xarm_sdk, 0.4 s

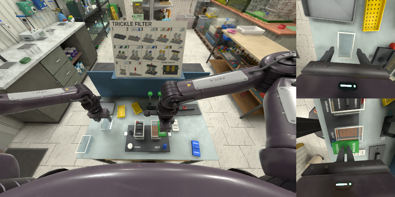R 346 -79 178, 0 0 -100, 100 -1 0, 7. L 430 305 87, 0 -1 -100, 0 -100 1, 74. Base. Head 0 52. Camera 131 2 722, 61 0 -79, 0 -100 0
right.set_servo_cartesian([345.5, -79.1, 177.6, -179.9, 0.0, 89.5])
right.set_gripper_position(53)
left.set_servo_cartesian([429.8, 304.6, 87.2, 179.6, 0.2, 0.1])
left.set_gripper_position(569)
base.move(0.0, 0.0, 0.0)
head.move(0.0, 52.1)

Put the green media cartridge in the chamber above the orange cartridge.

right.set_servo_cartesian([363.3, -47.6, 174.1, -180.0, -0.1, 89.3])
right.set_gripper_position(0)
left.set_servo_cartesian([430.2, 304.3, 87.5, 179.6, 0.2, 0.1])
base.move(-0.1, 0.1, 0.0)
head.move(-0.1, 52.1)
